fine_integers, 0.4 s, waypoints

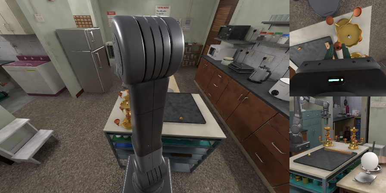R 425 119 272, 0 -1 -100, 17 99 -1, 27. Base. Camera -83 7 679, 79 6 -61, 7 -100 0
42537,11909,27174,2619,31282,-97,2697,0,0,0

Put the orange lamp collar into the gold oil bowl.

41768,16866,29174,2614,31319,-80,38,1,-41,1
